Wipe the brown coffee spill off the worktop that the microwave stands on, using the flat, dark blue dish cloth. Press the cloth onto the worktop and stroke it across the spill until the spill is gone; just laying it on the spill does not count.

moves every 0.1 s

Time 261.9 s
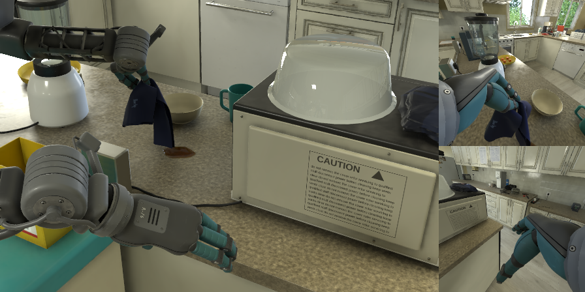C530 R489630403519588544597489478096t515488623i521606624m504606625r487607622e368612381 L452648586533584543574505433000t515462625i527452625m503451626r487453621e367605563

hold
hold
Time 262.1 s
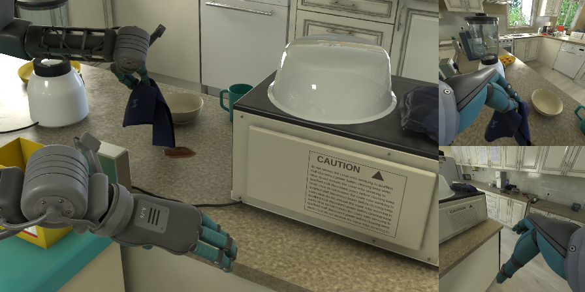C530 R489630403519588544597489478096t515488623i521606624m504606625r487607622e368612381 L452648586533584543574505433000t515462625i527452625m503451626r487453621e367605563

hold
hold
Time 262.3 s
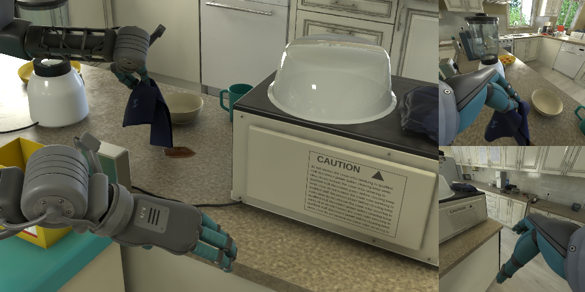C530 R489630403519588544597489478096t515488623i521606624m504606625r487607622e368612381 L452648586533584543574505433000t515462625i527452625m503451626r487453621e367605563

hold
hold
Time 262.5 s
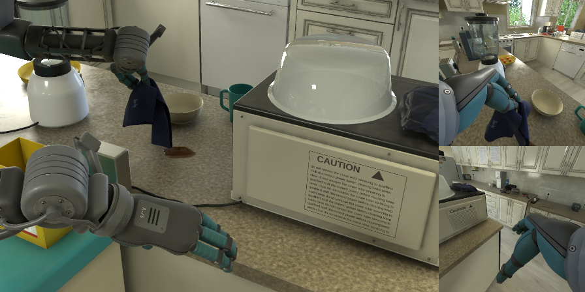C530 R489630403519588544597489478096t515488623i521606624m504606625r487607622e368612381 L452648586533584543574505433000t515462625i527452625m503451626r487453621e367605563

hold
hold
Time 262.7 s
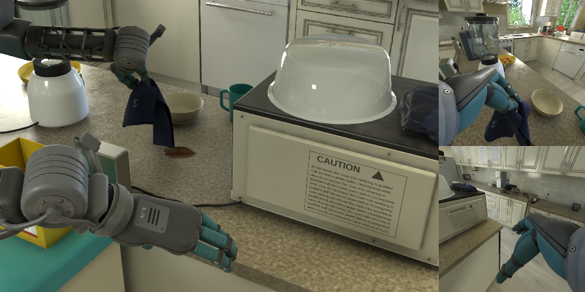C530 R489630403519588544597489478096t515488623i521606624m504606625r487607622e368612381 L452648586533584543574505433000t515462625i527452625m503451626r487453621e367605563

hold
hold
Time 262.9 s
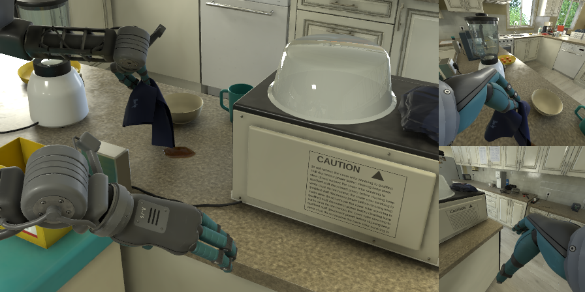C530 R489630403519588544597489478096t515488623i521606624m504606625r487607622e368612381 L452648586533584543574505433000t515462625i527452625m503451626r487453621e367605563

hold
hold
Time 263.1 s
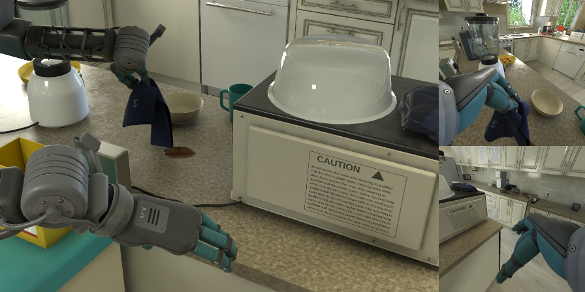C530 R489630403519588544597489478096t515488623i521606624m504606625r487607622e368612381 L452648586533584543574505433000t515462625i527452625m503451626r487453621e367605563

hold
hold
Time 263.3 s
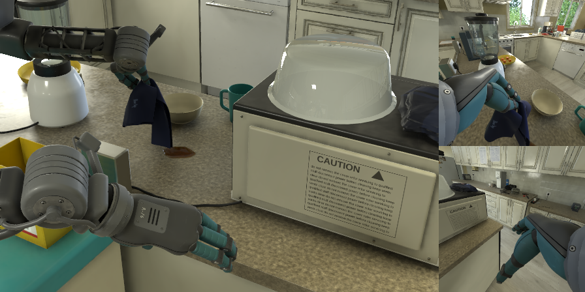C530 R489630403519588544597489478096t515488623i521606624m504606625r487607622e368612381 L452648586533584543574505433000t515462625i527452625m503451626r487453621e367605563

hold
hold
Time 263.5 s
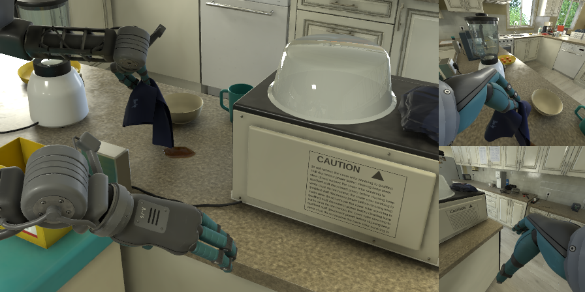C530 R489630403519588544597489478096t515488623i521606624m504606625r487607622e368612381 L452648586533584543574505433000t515462625i527452625m503451626r487453621e367605563

hold
hold
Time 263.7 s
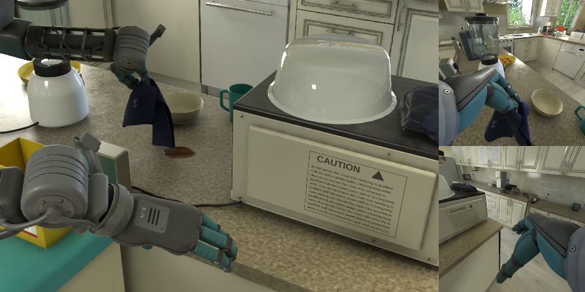C530 R489630403519588544597489478096t515488623i521606624m504606625r487607622e368612381 L452648586533584543574505433000t515462625i527452625m503451626r487453621e367605563

hold
hold
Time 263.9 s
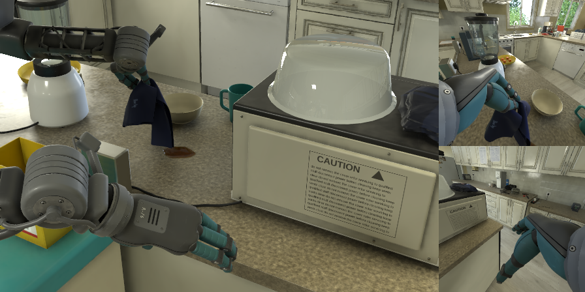C530 R489630403519588544597489478096t515488623i521606624m504606625r487607622e368612381 L452648586533584543574505433000t515462625i527452625m503451626r487453621e367605563

hold
hold
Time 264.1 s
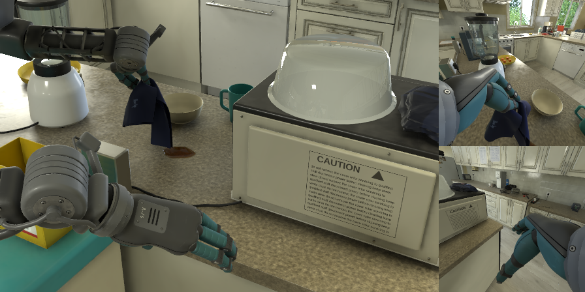C530 R489630403519588544597489478096t515488623i521606624m504606625r487607622e368612381 L452648586533584543574505433000t515462625i527452625m503451626r487453621e367605563

hold
L501511500499500501500
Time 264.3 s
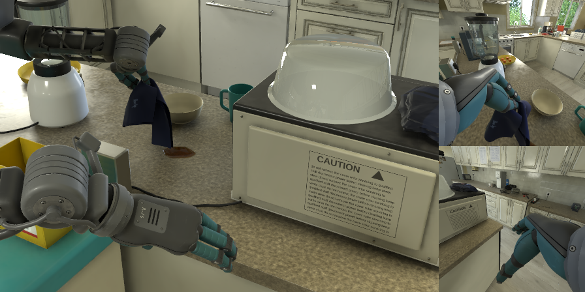C530 R489630403519588544597489478096t515488623i521606624m504606625r487607622e368612381 L452648586533584543574505433000t515462625i527452625m503451626r487453621e367605563

L503524500498500503500
L504534500498500504500e510508498
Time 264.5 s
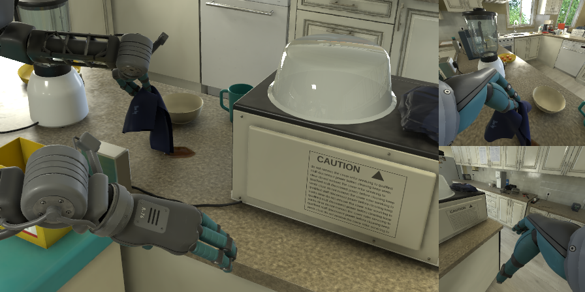C530 R489631402519588544597489478096t515488623i521606624m504606625r487607622e368612381 L453655586531585542574506433000t515462625i527452625m503451626r487453621e368607562

L505539500498501505500e513509499
L506545500497501506500t502474489i493513494m502509495e515512498
